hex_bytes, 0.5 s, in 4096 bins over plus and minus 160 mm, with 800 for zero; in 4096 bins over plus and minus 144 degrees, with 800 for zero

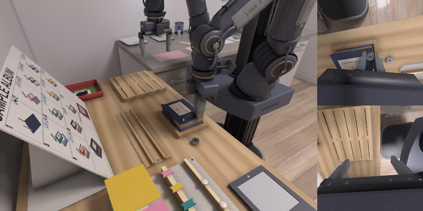R -17 245 782, 0 100 0, 88 0 48, 110. L 120 350 481, 0 100 0, 22 0 -98, 19. Base. Camera 413, -1 56 83, 100 2 0

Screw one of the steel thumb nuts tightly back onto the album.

8008008008008008000007FE804803804802B55E78800800800
